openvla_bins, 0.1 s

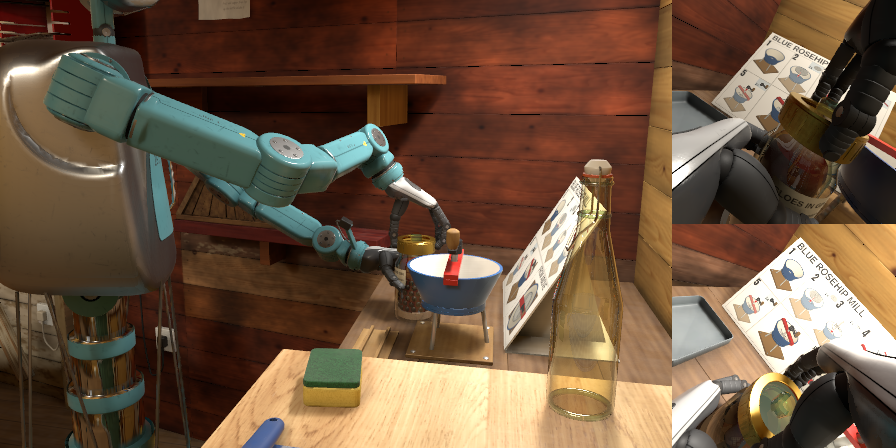R 163 36 1280, 0 98 21, 100 0 -2, 71, tips 15 3 125, 21 89 126, 4 89 125. L 166 119 1291, 44 51 -74, -88 10 -46, 74, tips 16 -3 125, 21 -92 126, 4 -93 126. Base. Camera 462, -1 -98 -21

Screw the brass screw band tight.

128 128 128 128 147 132 153 127 122 128 128 132 128 128 131 128 128 128 128 128 128 128 156 128 128 128 128 128 128 128 128 128 128 128 128
